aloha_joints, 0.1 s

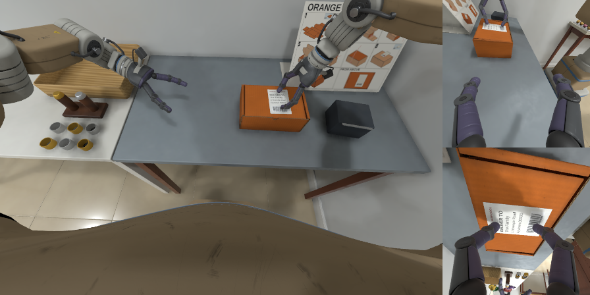R joints 99 21 -110 59 -65 28 -52, 514 -198 905, 2 31 -95, -100 -8 -4, 58, tips 0 -38 146, 0 37 147. L joints 87 28 -116 45 -34 78 138, 475 172 939, -22 -87 -44, -97 15 20, 126, tips 0 74 146, 0 -74 147. Torso joints 489. Base. Head 3 63. Camera 87 3 1338, 45 2 -89, 4 -100 0
[1.520, 0.483, -2.026, 0.777, -0.600, 1.369, 2.402, 1.00, 0.000, 0.074, 0.146, 0.000, -0.074, 0.147, 1.723, 0.362, -1.922, 1.028, -1.132, 0.484, -0.900, 0.46, 0.000, -0.038, 0.146, 0.000, 0.037, 0.147, 0.489, 0.000, 0.000, 0.000, 0.044, 1.103]

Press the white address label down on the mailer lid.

[1.519, 0.482, -2.026, 0.776, -0.600, 1.370, 2.403, 1.00, 0.000, 0.074, 0.147, 0.000, -0.073, 0.146, 1.707, 0.360, -1.923, 1.024, -1.119, 0.474, -0.901, 0.46, 0.000, -0.038, 0.146, 0.000, 0.037, 0.147, 0.489, 0.000, 0.000, 0.000, 0.044, 1.103]
